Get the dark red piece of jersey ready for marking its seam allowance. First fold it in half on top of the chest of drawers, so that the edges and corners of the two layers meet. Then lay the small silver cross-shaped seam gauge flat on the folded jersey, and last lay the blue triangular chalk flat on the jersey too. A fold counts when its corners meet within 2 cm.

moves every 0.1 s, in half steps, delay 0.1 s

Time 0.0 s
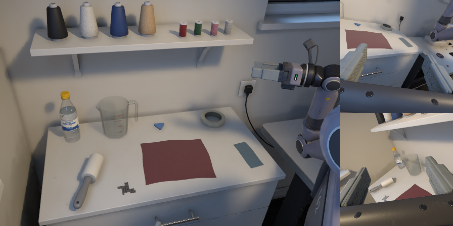C534 R568593450405506531532522592094e633660444 L515642344530507595595487471094e539682250

hold
R500506500 L500506500
R500520500e500520498 L500520500e502518500
R500536500e500536500 L500536500e500536500
R500546500e500546500 L500546500e500546500
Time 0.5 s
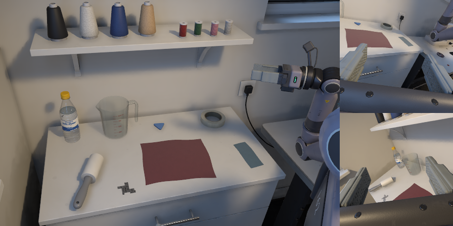C534 R569596450405506531532522592094e633662444 L515645344530507595595487471094e539683250

R500546500e500546498 L500546500e500544498
R500540500e500540502 L500540500e498542500
R500526500e500524506 L500526500e494532500
hold
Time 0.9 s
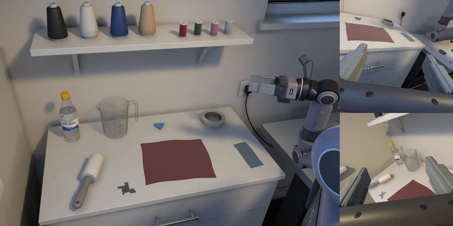C534 R568606451405506531532522592094e633672444 L515654344530507595595487471094e539693250

hold
hold
hold
hold
R498500500
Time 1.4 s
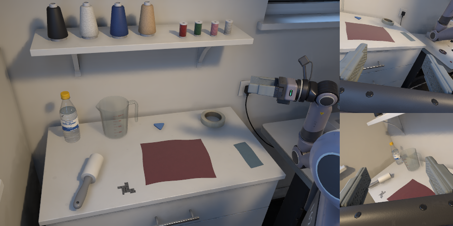C534 R568606450405506531532522592094e633673445 L515655344530507595595487471094e539694250

R494502500500498498500
R487504501499496498500
R479506501499492496500e489496501
R469510500500488492500e484494504
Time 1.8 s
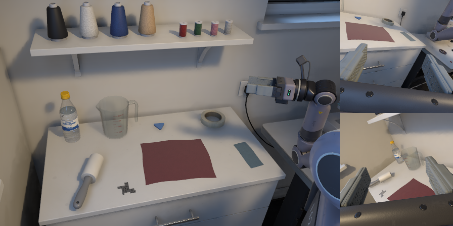C534 R567606451405508529530522593094e633672445 L515655344530507595595487471094e539694250

R459514500499486489500e482492506
R449516499497482487500e480488507
R439522497498480485500e478486507
R433528495500478484500e476486506
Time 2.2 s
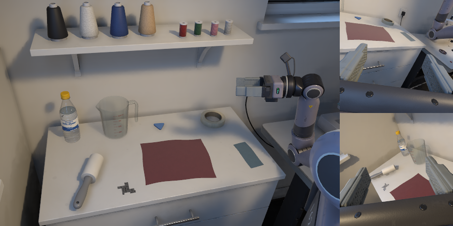C534 R557609450403517517520521596094e629670446 L515655344530507595595487471094e538694250

R427534494501476482500
R422538491499474479500
R419546488500474477500
R417552487502474478500e471476509
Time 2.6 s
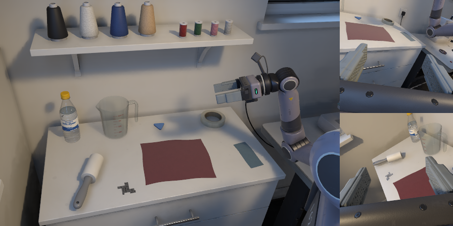C534 R540617449405531499506519598094e623667448 L515655344530507595595487471094e539694250

R419560488502476476500e475472510
R424568489504478474500e473470508
R428574492504478474500e471468507
R433578495505480472500e471466507
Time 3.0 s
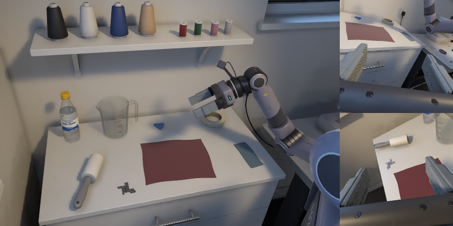C534 R523630446414548484491517598094e617661449 L515655344530507595595487471094e539694250

R442582502507484473500e474466506
R452582511508486475500e476468504
R462584519508488475500e480466505
R470582528510492476500e480464505
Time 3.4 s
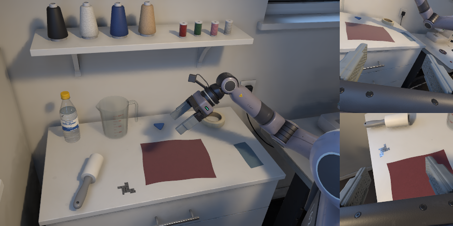C534 R511648447428565477482514597094e611654451 L515655344530507595595487471094e539694250

R481576534512496476500e481466503
R492568541512498478500e485470502
R498562547511498480500e487472501
R504554550511500482500e489472501
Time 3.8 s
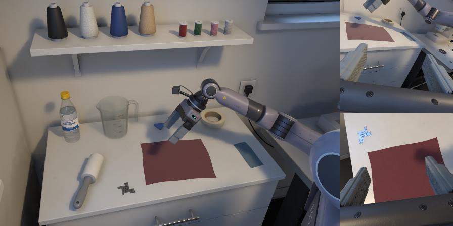C534 R507664455441578481481510598094e607647451 L515655344530507595595487471094e539694250

R508544550512502485500e491474502
R512536550512502486500e494478500
R513528547509502490500e496480501
R511522538508504492500e498484501
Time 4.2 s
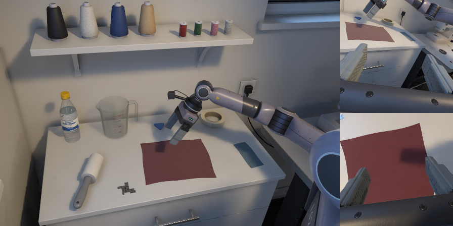C534 R509673466450586488482504598094e604641451 L515655344530507595595487471094e539694250

R511516532508504494500e498490501
R509510523505502495500e496492501
R505506514
R501500504
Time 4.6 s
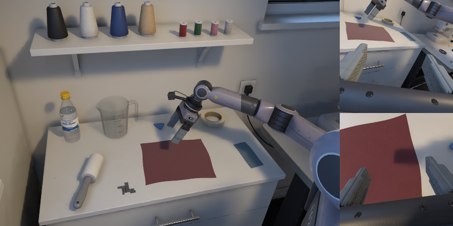C534 R511676472454588492484500599094e604638452 L515655344530507595595487471094e539694250

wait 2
R500510500500500498460
R500522500500500498460
R498532500500500500460
R498534500
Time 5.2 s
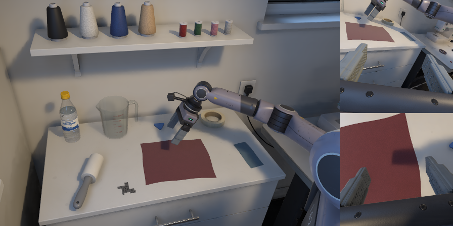C534 R511679472454589492484500599094e603639451 L515655344530507595595487471094e539694250

R498536500500500500460
R500536502500500500470
R500532502
R500526500
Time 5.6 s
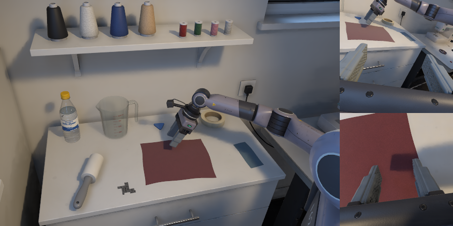C534 R511686472454589492484500599054e603642451 L515655344530507595595487471094e539694250

R499520498
R498518500
R500516500
R500514500
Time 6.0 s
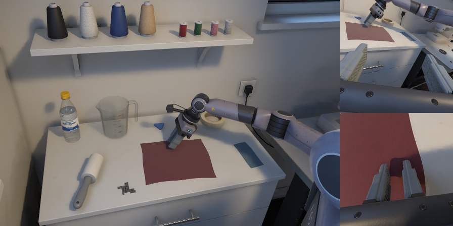C534 R510691472454588492484500599024e603644450 L515655344530507595595487471094e539694250

R500508500
hold
hold
R500508500500500500490
R500508500500500500490
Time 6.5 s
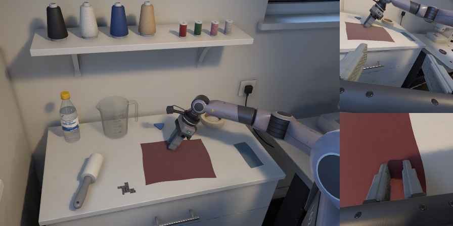C534 R510692472454588492484500599024e603645450 L516655343530507595595487471094e539694250

R500508500500500498490
R500508500500500498493
R502508500500500500493
R502508500500500500493
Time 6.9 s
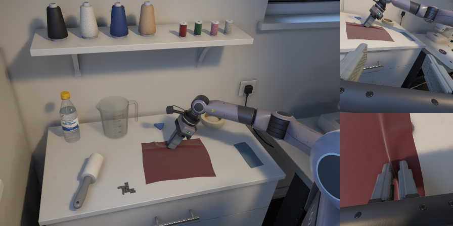C534 R510692472454588493484500599014e603645450 L516655343530507595595487471094e539694250

hold
R500508500499500498494
hold
R500508500500500498495
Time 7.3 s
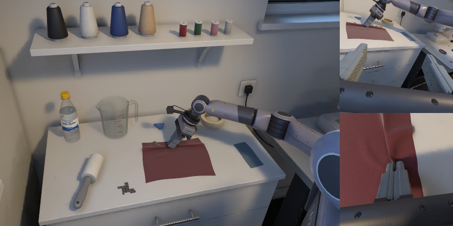C534 R510692472453588492484500599004e604645450 L516655343530507595595487471094e539694250

hold
hold
R501498496
R503480488
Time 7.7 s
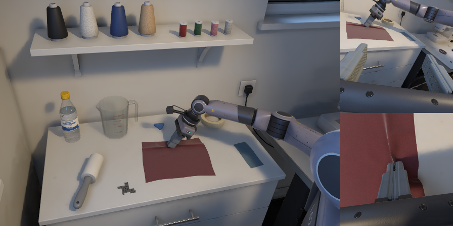C534 R510692472454588493484500599002e603645450 L516655343530507595595487471094e539694250

R503458478
R506444468
R508450459
R509460449499498498500
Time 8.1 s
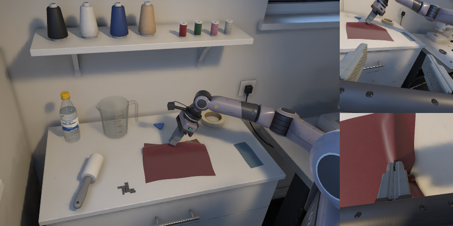C534 R511683466454589493484499599002e606642452 L515655344530507595595487471094e538694250

R509472440
R510486436501500496500
R511504439
R510522445499498498500
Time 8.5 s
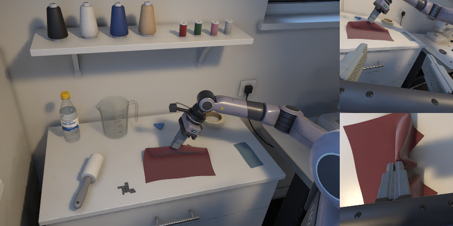C534 R514678454456589493484499599002e609640453 L515655344530507595595487471094e538694250

R508536452499498498500
R505542462
R505540470
R504538476
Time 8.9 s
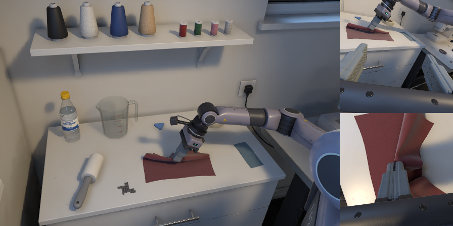C534 R515686444457590493483500599002e611643453 L515655344530507595595487471094e539694250

R502528484
R502514492
hold
hold
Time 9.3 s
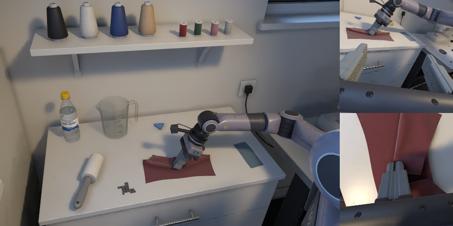C534 R516691441457590493483500599002e612645453 L515655344530507595595487471094e539694250

hold
R500500500500500498514
hold
R498500500500500500500
hold
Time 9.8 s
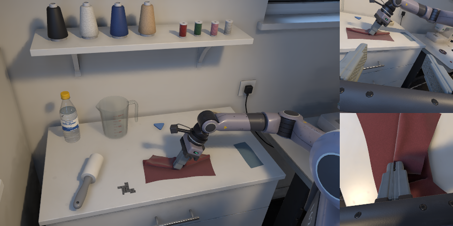C534 R516691441458590493483500599010e611645453 L515655344530507595595487471094e539694250

R500500500
hold
R500492500500506500500
R500480502500518500500
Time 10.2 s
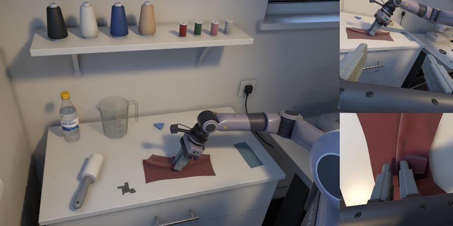C534 R516691441457590493484500599016e611645453 L515655344530507595595487471094e539694250

R502472509500528500540
R505470514500534500540
R508470518500536500540
R510472525500538500540
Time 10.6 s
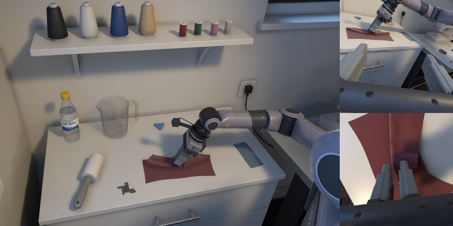C534 R517685443457590502505500600016e611643453 L515655344530507595595487471094e539694250

R513474530500538500540
R515478531502536500524
R515480531502536500500
R516486533500536500500
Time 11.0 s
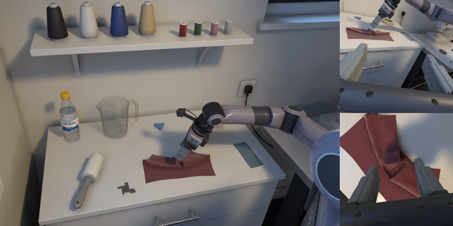C534 R519679450458590514532500595061e613641454 L515655344530507595595487471094e539694250

R518490535500536500500e503484503
R518494535500536500500e501486502
R518496534500536500500
R520502536500536500500
